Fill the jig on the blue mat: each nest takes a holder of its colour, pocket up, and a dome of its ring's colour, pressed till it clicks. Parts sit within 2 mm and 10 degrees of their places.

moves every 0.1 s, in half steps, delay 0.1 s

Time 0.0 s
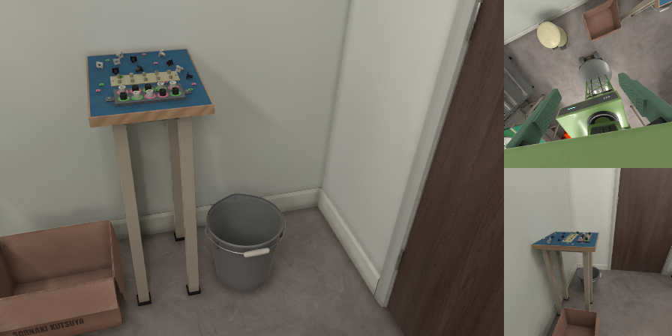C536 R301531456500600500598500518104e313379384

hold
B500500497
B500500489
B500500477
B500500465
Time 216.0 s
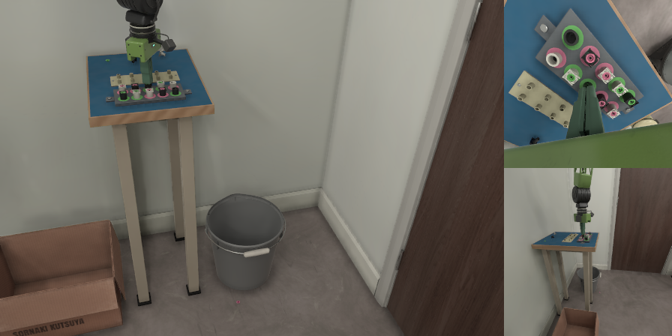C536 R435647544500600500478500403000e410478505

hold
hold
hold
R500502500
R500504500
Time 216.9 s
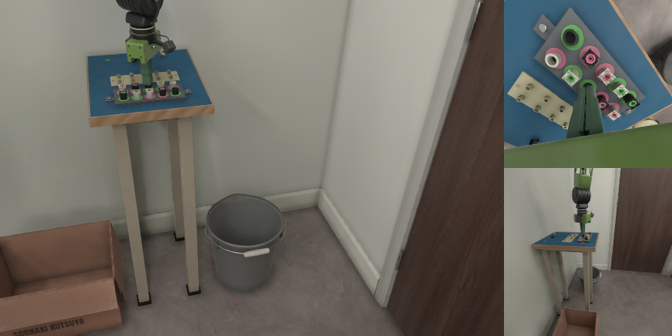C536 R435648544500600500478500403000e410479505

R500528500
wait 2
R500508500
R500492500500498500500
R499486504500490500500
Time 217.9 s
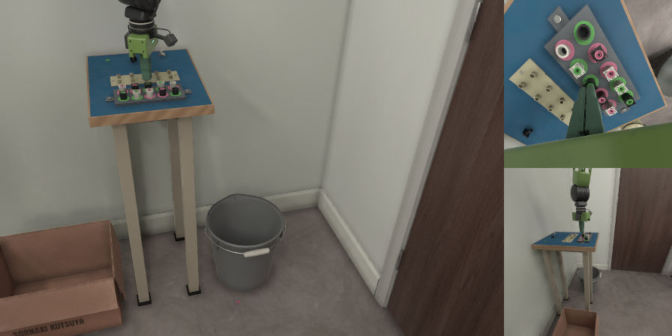C536 R434645546500600500491500400000e408476505

R490494528500464500500
R486494533500464500500
R485496537500466500500
R484496541500466500500
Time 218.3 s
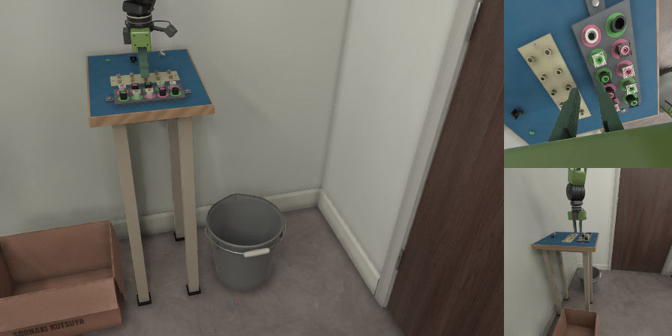C536 R431643553500600500522500402028e405477507

R481496542500464500500
R481496544500464500500
R482498547500464500500
R481500549502464501500
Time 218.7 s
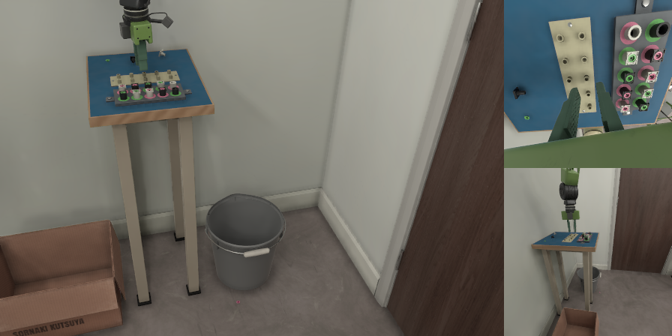C536 R427642562500600500547500412028e400479511

R479500548500466500500
R481500551500466500500
R479502550500464500500
R479502548500464500500
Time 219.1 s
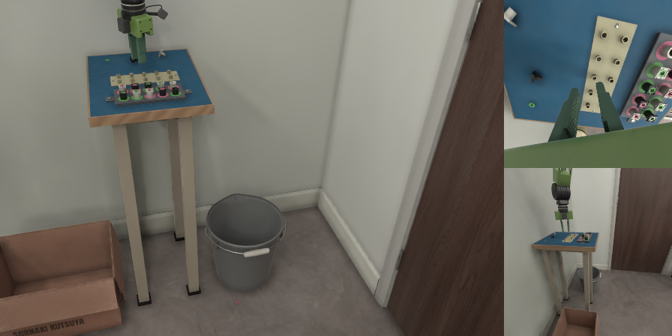C536 R423642573500600500569500428028e395482515

R482502547500464500500
R482504547502464501500
R481506544502464501500
R484504541500466500500
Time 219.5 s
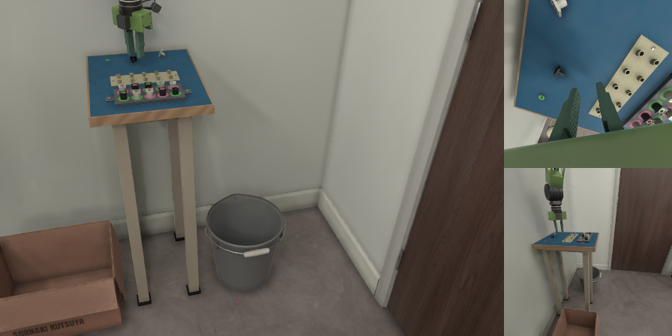C536 R418643584500600500586500450028e391487519

R484504539500466500500
R485506535500464500500
R487508530500464500500
R490510526502464501500
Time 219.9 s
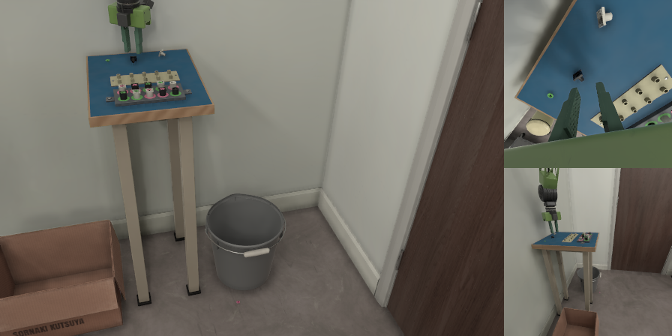C536 R415644592500600499597500475028e387492523

R492508521502466501500
R494506515500470500500
R495508509500476500500
R498508506500482500500
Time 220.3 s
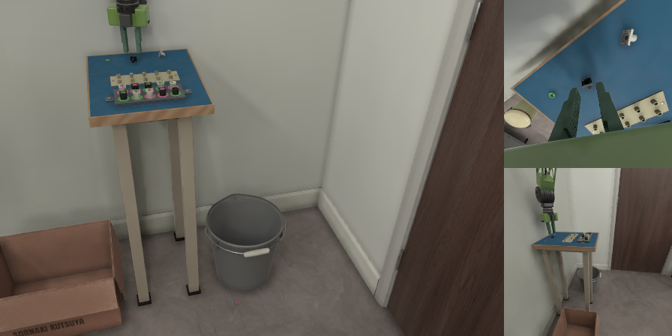C536 R414646596500600500600500497028e386495525

R499504502500490500500
R500502500500496500500
R500502500
hold
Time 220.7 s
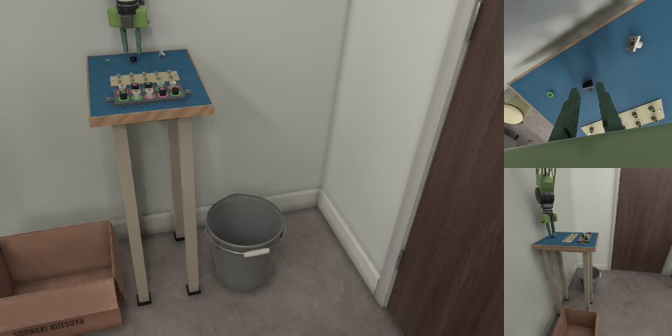C536 R413647596500600500600500506028e386497525

hold
hold
R499506502500498500500
R499514502500496500500
R499518502
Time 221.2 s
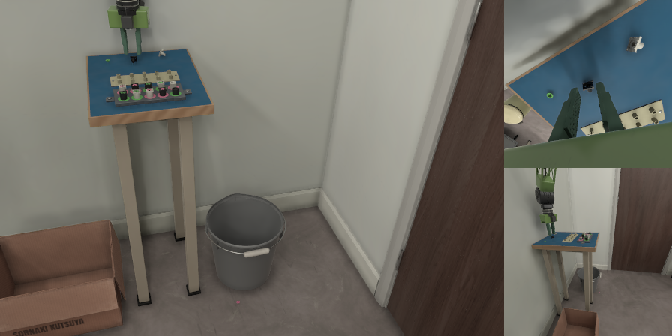C536 R413648597500600500600500507028e386497525

R500516500
R500514500
R500514500
R500510500
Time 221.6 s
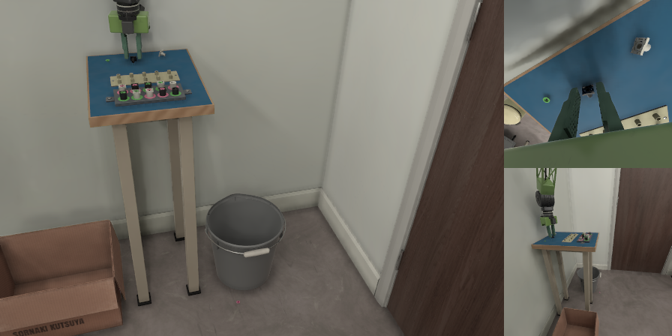C536 R413651597500600500600500508028e386500526

R500506500
R500502500500500500486
hold
hold
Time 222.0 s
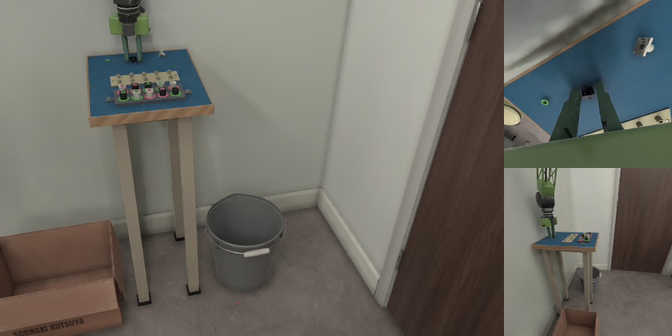C536 R413652597500600500600500508026e386501527

hold
hold
R500492500
R499482498500502500500
R498478493500510500500
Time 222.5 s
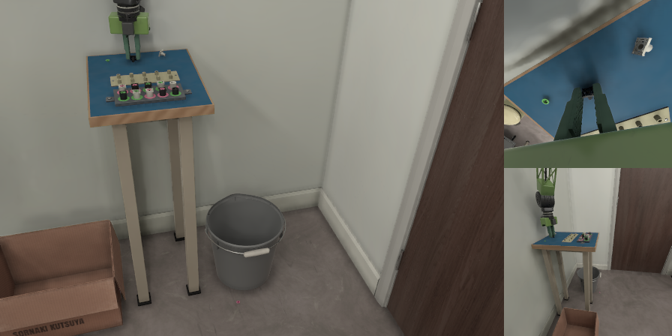C536 R413652597500600500600500508019e386501527

R497482491500520500500
R496484484500528500500
R493484475500532500500
R491488468500532500500
